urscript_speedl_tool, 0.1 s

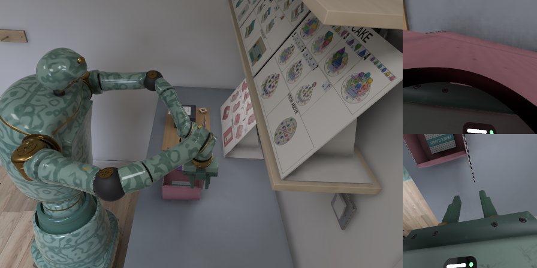R 40 801 716, 1 100 6, 100 -1 -1, 40. L 0 973 980, 6 100 0, -1 0 -100, 54. Base. Camera 993, 4 62 78, 100 -6 0

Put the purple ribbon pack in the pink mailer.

speedl(in_tool([0.000, 0.000, 0.000, 0.00, 0.00, 0.00]), a=5) # right
rq_move(163) # right
speedl(in_tool([0.000, 0.000, 0.000, 0.00, 0.00, 0.00]), a=5) # left
rq_move(130) # left
set_base([0.000, 0.000, 0.00])
